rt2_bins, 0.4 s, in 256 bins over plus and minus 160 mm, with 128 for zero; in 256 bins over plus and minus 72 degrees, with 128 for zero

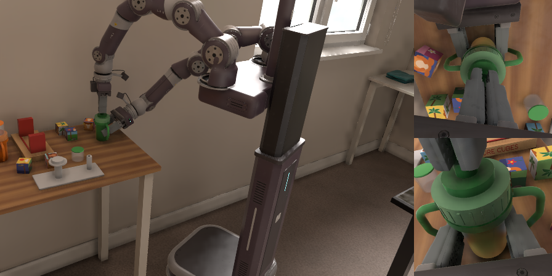R 506 282 44, 30 87 -40, 95 -32 0, 47. L 506 281 134, 0 1 -100, -82 58 0, 6. Base. Camera -596 1340 804, 45 -77 -45, -83 -55 12

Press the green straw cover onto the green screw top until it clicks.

0 128 128 128 128 128 128 151 129 128 128 128 128 128 173 128 128 128
